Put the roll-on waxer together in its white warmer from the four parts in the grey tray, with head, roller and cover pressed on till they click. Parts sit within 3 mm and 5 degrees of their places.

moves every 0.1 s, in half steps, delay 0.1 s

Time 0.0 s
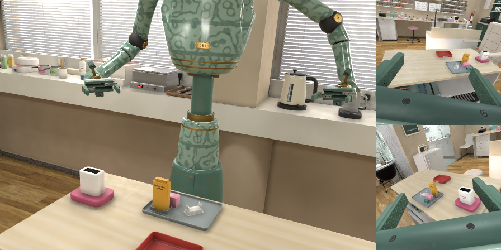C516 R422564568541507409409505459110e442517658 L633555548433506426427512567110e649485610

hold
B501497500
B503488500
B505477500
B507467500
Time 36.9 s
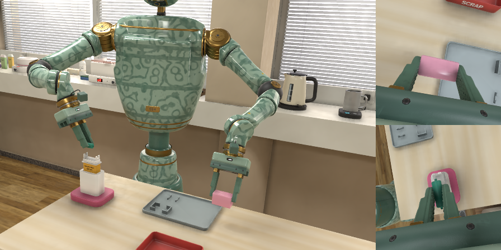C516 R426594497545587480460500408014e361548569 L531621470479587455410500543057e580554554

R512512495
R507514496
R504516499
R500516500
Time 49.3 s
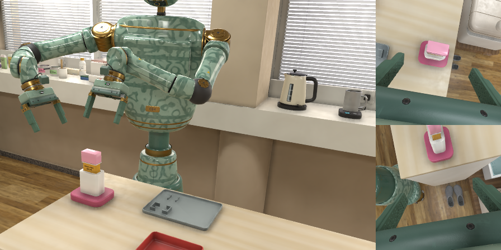C516 R389586518544587479459500409110e339534597 L433576509479587456410499543110e513552535

done
